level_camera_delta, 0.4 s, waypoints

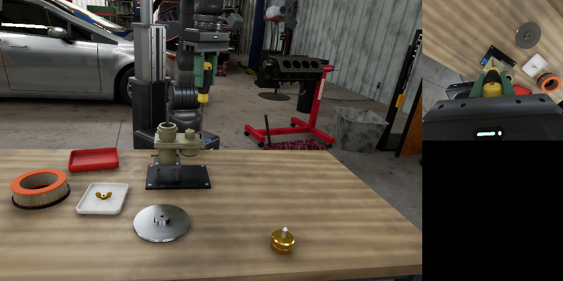R -6 145 725, 0 100 0, -68 0 -73, 32. Base. Camera 439, 3 39 92, 100 -7 0

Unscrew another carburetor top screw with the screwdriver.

R498500501500607500490 B500500500
